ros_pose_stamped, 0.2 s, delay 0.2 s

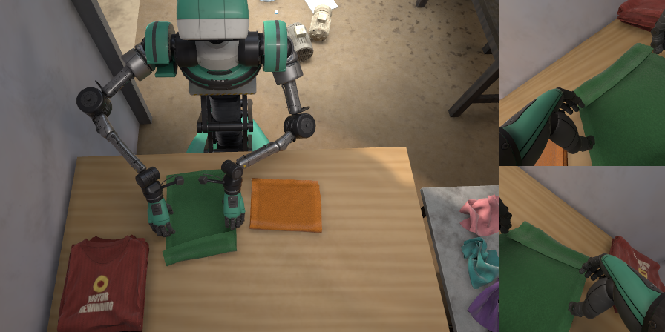R 609 -188 870, 1 12 -99, 99 10 2, 59, tips 15 10 125, 21 84 125, 4 84 125, -13 85 122, -28 87 109. L 584 24 856, 1 -9 -100, -100 -10 0, 59, tips 14 -10 124, 21 -84 125, 4 -84 125, -13 -85 121, -28 -87 109. Base. Camera 955 96 2176, -40 1 -92, 2 100 0
right_pose: {position: {x: 0.6090, y: -0.1883, z: 0.8704}, orientation: {x: -0.668, y: -0.742, z: -0.047, w: 0.034}}
right_gripper: {position: 0.0593}
right_thumb: {thumb_x: 0.0151, thumb_y: 0.0097, thumb_z: 0.1246}
right_index: {index_x: 0.0213, index_y: 0.0840, index_z: 0.1253}
right_middle: {middle_x: 0.0036, middle_y: 0.0840, middle_z: 0.1253}
right_ring: {ring_x: -0.0128, ring_y: 0.0847, ring_z: 0.1217}
right_little: {little_x: -0.0277, little_y: 0.0871, little_z: 0.1091}
left_pose: {position: {x: 0.5839, y: 0.0238, z: 0.8558}, orientation: {x: 0.740, y: -0.671, z: 0.033, w: 0.032}}
left_gripper: {position: 0.0589}
left_thumb: {thumb_x: 0.0144, thumb_y: -0.0100, thumb_z: 0.1240}
left_index: {index_x: 0.0213, index_y: -0.0841, index_z: 0.1252}
left_middle: {middle_x: 0.0040, middle_y: -0.0837, middle_z: 0.1249}
left_ring: {ring_x: -0.0127, ring_y: -0.0846, ring_z: 0.1214}
left_little: {little_x: -0.0278, little_y: -0.0867, little_z: 0.1091}
base: {forward: 0.0000, left: 0.0000, turn_left: 0.000}

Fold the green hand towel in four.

right_pose: {position: {x: 0.6025, y: -0.1851, z: 0.8304}, orientation: {x: -0.664, y: -0.746, z: -0.030, w: 0.028}}
right_gripper: {position: 0.0592}
right_thumb: {thumb_x: 0.0152, thumb_y: 0.0096, thumb_z: 0.1246}
right_middle: {middle_x: 0.0036, middle_y: 0.0842, middle_z: 0.1253}
right_ring: {ring_x: -0.0128, ring_y: 0.0846, ring_z: 0.1217}
right_little: {little_x: -0.0276, little_y: 0.0865, little_z: 0.1091}
left_pose: {position: {x: 0.5797, y: 0.0239, z: 0.8272}, orientation: {x: 0.740, y: -0.671, z: 0.032, w: 0.033}}
left_gripper: {position: 0.0590}
left_thumb: {thumb_x: 0.0145, thumb_y: -0.0101, thumb_z: 0.1240}
left_index: {index_x: 0.0213, index_y: -0.0840, index_z: 0.1252}
left_middle: {middle_x: 0.0041, middle_y: -0.0830, middle_z: 0.1250}
left_ring: {ring_x: -0.0127, ring_y: -0.0849, ring_z: 0.1214}
left_little: {little_x: -0.0276, little_y: -0.0863, little_z: 0.1091}
base: {forward: -0.0001, left: 0.0000, turn_left: 0.000}
